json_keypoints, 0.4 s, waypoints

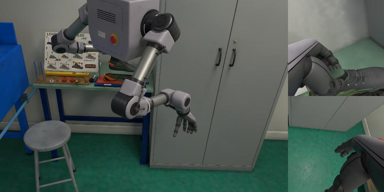R 142 -299 848, -28 -9 -96, 96 6 -29, 96, tips 15 -12 123, 26 105 124, 5 106 125, -16 106 122, -40 102 103. L 372 450 961, 27 -11 -95, -68 -72 -11, 20, tips 14 -30 124, 22 -63 125, 5 -66 125, -12 -43 56, -28 -40 51. Base. Camera -769 -889 1691, 62 59 -51, 71 -71 4
{"right": {"points": [176.1, -288.8, 962.2, 86.7, -302.6, 864.3, 197.6, -295.8, 830.8], "thumb": [15.0, -12.1, 123.1], "index": [25.9, 105.4, 124.4], "middle": [5.0, 106.3, 125.3], "ring": [-16.1, 106.2, 121.7], "little": [-39.7, 102.0, 103.2]}, "left": {"points": [339.2, 463.3, 1076.0, 358.5, 435.2, 959.2, 385.8, 464.1, 963.6], "thumb": [14.4, -29.8, 123.6], "index": [21.9, -63.3, 125.0], "middle": [5.0, -66.4, 124.5], "ring": [-11.8, -42.7, 55.7], "little": [-27.8, -40.4, 50.9]}, "base": [0.0, 0.0, 0.000]}

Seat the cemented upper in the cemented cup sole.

{"right": {"points": [176.4, -288.4, 961.8, 87.1, -302.3, 863.8, 197.9, -295.5, 830.4], "thumb": [15.0, -12.0, 123.1]}, "left": {"points": [300.6, 450.7, 1064.4, 322.4, 423.5, 948.8, 340.3, 442.0, 950.8], "thumb": [19.1, -64.0, 107.4], "index": [20.1, -44.5, 117.7], "middle": [5.0, -48.8, 116.9], "ring": [-11.7, -42.8, 55.6], "little": [-27.4, -39.7, 51.4]}, "base": [-0.1, 0.2, 0.000]}
